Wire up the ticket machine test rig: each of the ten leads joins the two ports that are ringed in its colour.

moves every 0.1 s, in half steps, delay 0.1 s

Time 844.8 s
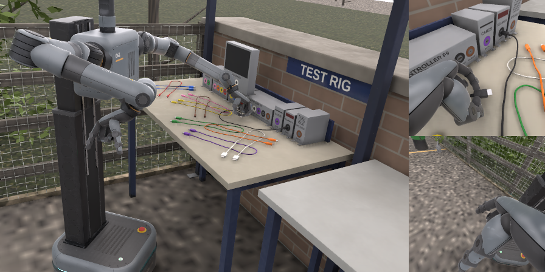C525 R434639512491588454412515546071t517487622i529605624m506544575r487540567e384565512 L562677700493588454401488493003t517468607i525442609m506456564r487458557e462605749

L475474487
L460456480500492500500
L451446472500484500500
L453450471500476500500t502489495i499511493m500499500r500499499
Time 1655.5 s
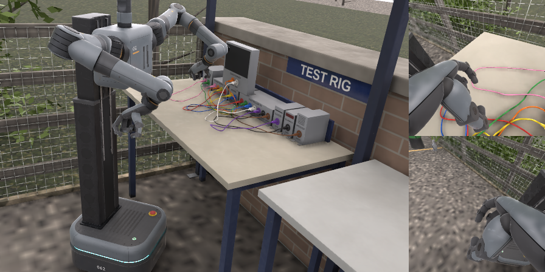C525 R444647550491588453412515545018t517523608i526571609m506544575r487540567e397566548 L506647760517588544598485491031t517486609i527421610m506456575r487460567e468566787

hold
hold
hold
hold
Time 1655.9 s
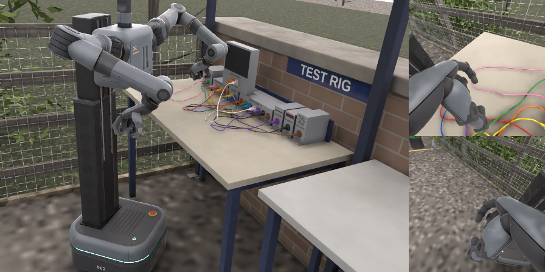C525 R444647550491588453412515545018t517523608i526571609m506544575r487540567e397566548 L506647760517588544598485491031t517486609i527421610m506456575r487460567e468566787

done
